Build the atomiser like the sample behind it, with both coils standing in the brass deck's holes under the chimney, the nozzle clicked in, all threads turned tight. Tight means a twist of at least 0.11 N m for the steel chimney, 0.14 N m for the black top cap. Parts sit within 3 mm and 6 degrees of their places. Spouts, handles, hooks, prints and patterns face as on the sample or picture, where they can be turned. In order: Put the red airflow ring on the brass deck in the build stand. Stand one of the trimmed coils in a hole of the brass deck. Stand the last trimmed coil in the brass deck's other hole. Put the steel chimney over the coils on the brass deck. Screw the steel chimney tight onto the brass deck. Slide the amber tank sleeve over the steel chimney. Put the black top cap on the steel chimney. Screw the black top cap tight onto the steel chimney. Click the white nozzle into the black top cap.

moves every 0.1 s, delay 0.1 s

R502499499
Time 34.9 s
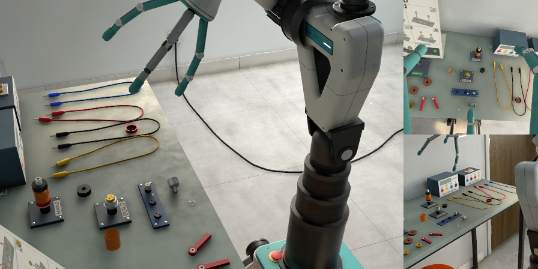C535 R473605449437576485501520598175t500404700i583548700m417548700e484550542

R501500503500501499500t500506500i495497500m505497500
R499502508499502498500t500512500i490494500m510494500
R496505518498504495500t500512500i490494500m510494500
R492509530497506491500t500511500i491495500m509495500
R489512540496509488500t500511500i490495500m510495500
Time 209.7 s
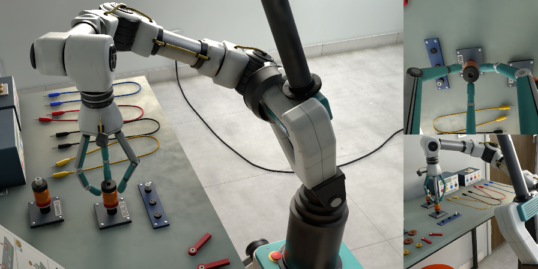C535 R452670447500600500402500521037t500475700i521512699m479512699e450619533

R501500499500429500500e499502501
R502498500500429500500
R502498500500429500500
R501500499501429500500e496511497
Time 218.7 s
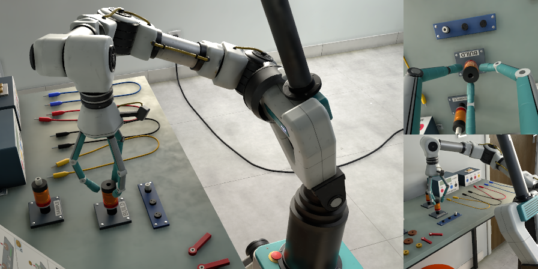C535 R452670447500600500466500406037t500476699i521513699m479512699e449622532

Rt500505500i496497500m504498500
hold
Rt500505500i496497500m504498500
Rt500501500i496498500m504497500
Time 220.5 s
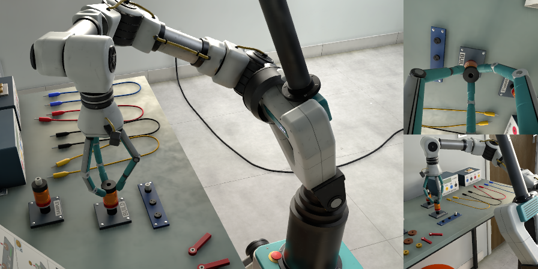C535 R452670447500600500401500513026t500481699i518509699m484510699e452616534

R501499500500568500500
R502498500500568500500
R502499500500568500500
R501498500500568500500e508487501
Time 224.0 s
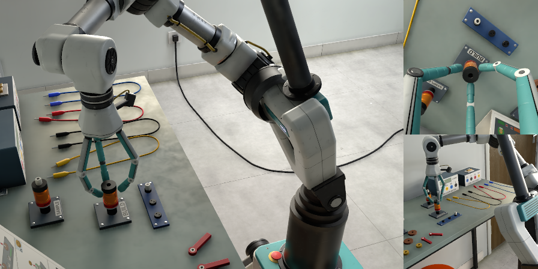C535 R452670447500600500539500408036t500476699i521512700m479512699e465596536

R502500499500455500500
R502499499500440501500
R501499499500432501500
R501499500500430501500
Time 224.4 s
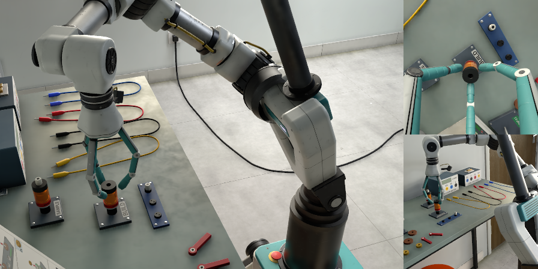C535 R452670446500600499575500434036t500475699i521512700m479512699e462600536

R502499499501429500500
R502499499501429500500
R502499499501429500500e489518496
R501499500500429501500
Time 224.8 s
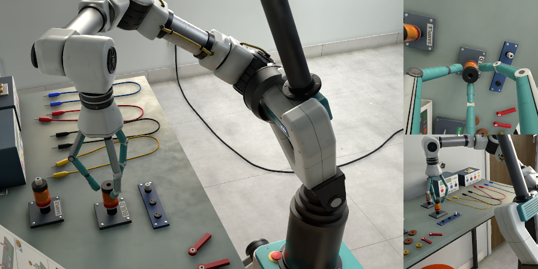C535 R452670446500600500599500511036t500475699i521512700m479512699e457606535

R501499500500429501500
R501499500500429500500
R501499499500429500500e491516497
R501499499500429500500
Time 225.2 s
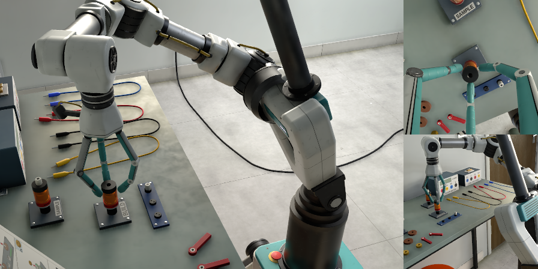C535 R452670447500600500558501581036t500475699i521512700m479512699e454612535

R502498499500429501500
R502499500500429501500
R501499499501429501500
R501499500501429500500e494514495
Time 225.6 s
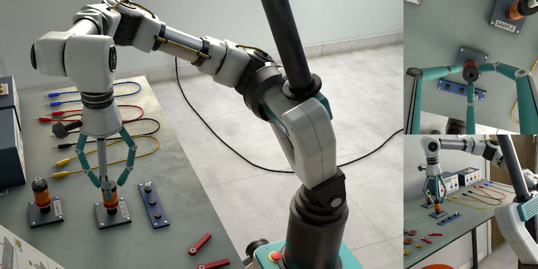C535 R452670447500600499489501599036t500475699i521512700m479512699e451616534

R501499499501429500500
R502499500500429500500e498504500
R501499499500429500500e500500501
R501498500500429501500
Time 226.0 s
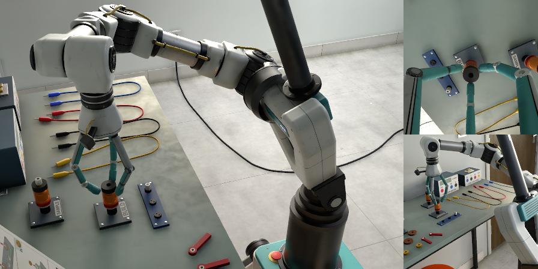C535 R452671447500600500413500550036t500475699i521512700m479512699e450620533

R502499500500429500500e499502500
R501500499501429500500e499503500
R501499499501429500500
R502498499500429501500
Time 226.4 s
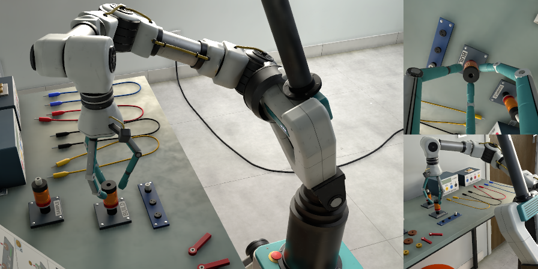C535 R452671447500600500405500469036t500475699i521512700m479512699e450620533

R501499499500429500500e495513499
R501499500500441500500
R502499500501463500500
hold
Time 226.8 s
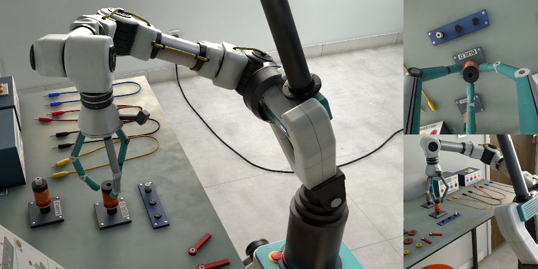C535 R452670447500600499456499410036t500475699i521512700m479512699e449622532

hold
Rt500504500i496498500m504498500
hold
Rt500504500i496498500
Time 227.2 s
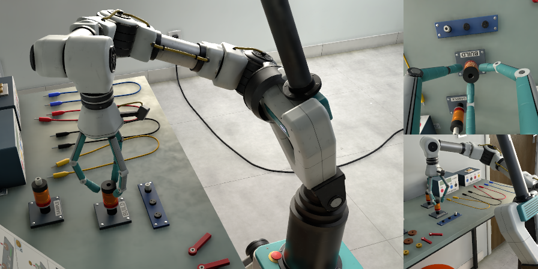C535 R452670447500600500470500405035t500476699i520512700m479512699e449623532

Rt500504500i496497500m499500500
Rt500504500i499500500
Rt500501500i497499499m502499500
Rt500505498i492495497m508496498
Rt500509497i487492495m513493496
R501499500500513500500
R501499500499535500500t500506498i490494497m508495498
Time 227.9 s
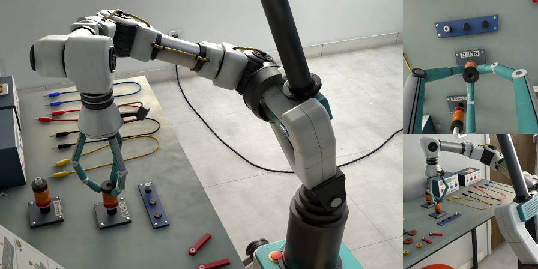C535 R452670447500600500469500405026t500481699i517509699m482510699e449623532

R501499500499555500500e502493504
R501499499500566500500
R501499499500570500500
R501499499500571500500e505488503
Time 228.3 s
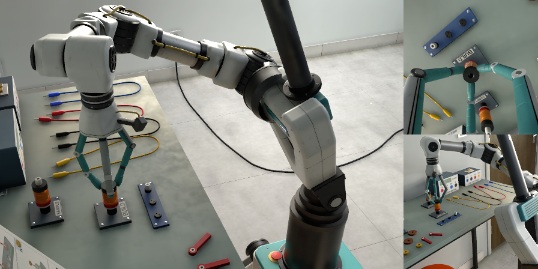C535 R452670447500600500420500440026t500481699i518509699m483511699e450620533

R501499500500559500500i488496496m506493497
R501499500500537500500
Rt500507498i487497496m506492497
Rt500509498i485497496m507491497
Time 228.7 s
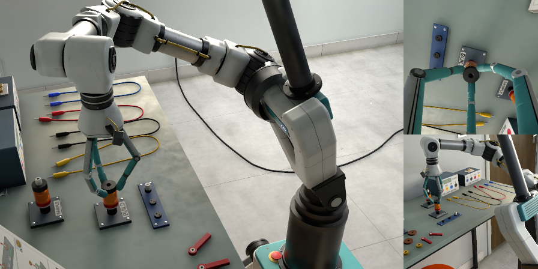C535 R452670446500600500400500498026t500481699i518508699m484511699e451617534

Rt500510497i484496495m508490496
Ri483496495m509490496
R501499500500504500500t500513496i479494493m513487495
R502499500500523500500t500523492i468488487m524481489
R502499500500542500500t500529489i461483482m531477484
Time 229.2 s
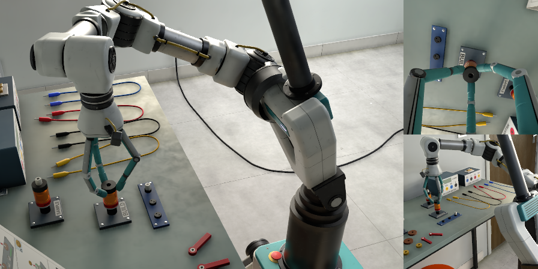C535 R452670447500600500400500500026t500481699i518508699m484510699e451617534

R501498500500539500500i460483481m531476484
R501498500500524500500
Ri459483481
Rt501528489
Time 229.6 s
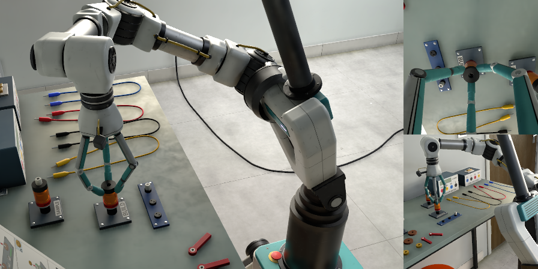C535 R452671447500600500407500538024t500482698i517508699m485510698e452615534

hold
hold
R501498500500515501500t501528489i459484481m530475484
R501498500500531501500e503493501
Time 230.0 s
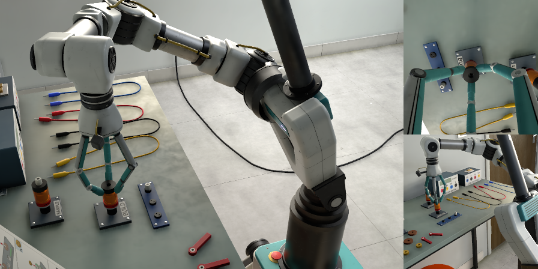C535 R452671447500600500408500540024t500482698i517508699m485510698e452615534

R501498500500543500500
R501498500500545500500
R501499500500533500500t501528489i459485481m530474484
hold
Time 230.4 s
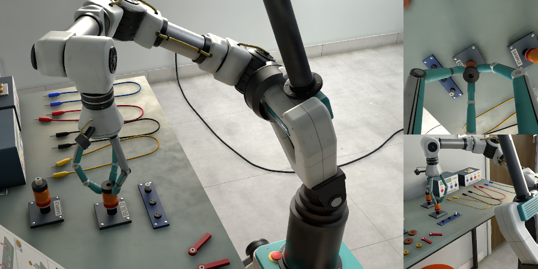C535 R452671446500600500431500573024t500482698i517507699m485510698e453612535

hold
Rt501528489i458486481m529473484
hold
hold
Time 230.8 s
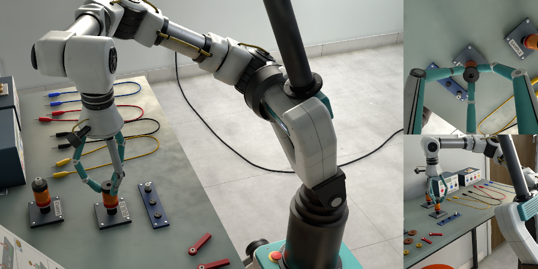C535 R452671446500600500443500582024t500482698i517507699m485510698e454612535

R501498500500516500500
R501498500500532500500e504493502
R501498500500544500500
R501498500500545500500t501528489i458487480m529472483
R501498500500533500500
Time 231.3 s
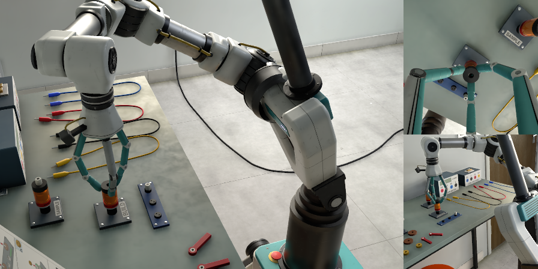C535 R452671446500600500468500595024t500482698i517508699m484510698e455609535

hold
hold
Rt501528489m528471483
Rt501528489i458488481
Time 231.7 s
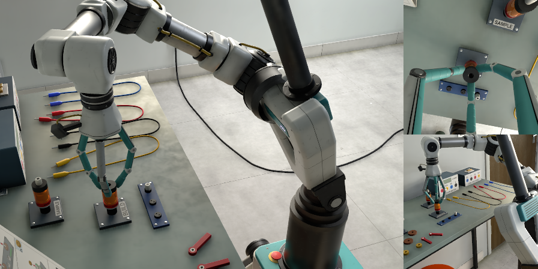C535 R452671446500600500495500600024t500482698i517507699m484510698e456608535

Rt501528489
R502498500500509500500t501528489
R502498500500524500500t501528489m528471483
R502498500500538500500t501528489i457488481e506491500
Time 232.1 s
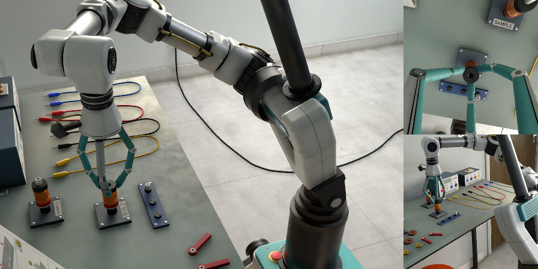C535 R452671446500600500497500600024t500482698i517508699m484510698e456608535

R502498500500545500500t502528489
R502498500500540500500t502528489m528470483
Rt502528489i457489481
R502498500500512500500t502528489m527470483
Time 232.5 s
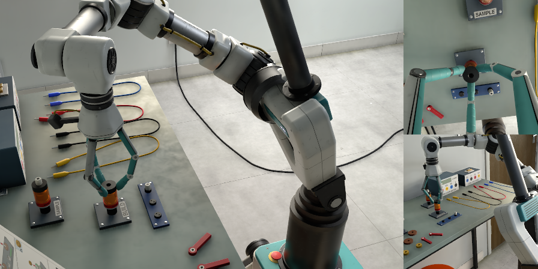C535 R452671446500600500540500592024t500482698i517507699m484510698e458604536

Rt502528489
R502498500t502528489m527469483
Rt502528489i457490481
R503498500500505500500t502529488i458491481m528468482
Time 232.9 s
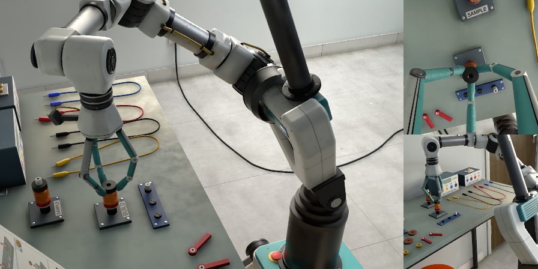C535 R452671447500600500549500587024t500482698i516507699m483510699e459604536

R503498499500524500500t502529489i460492482m530468482
R504498499500542500500t502528489
R504498499500539500500t502528489m529466481
R504498499500524500500t502528489i458496482m529465481
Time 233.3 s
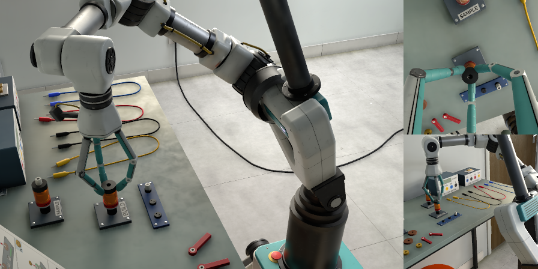C535 R452671447500600500566500575024t500482698i516504698m483511699e459603536

Rt502527490i456498482m532471482
Ri466483483m524506493
R512497496
Rt500523491i469482483m527506493
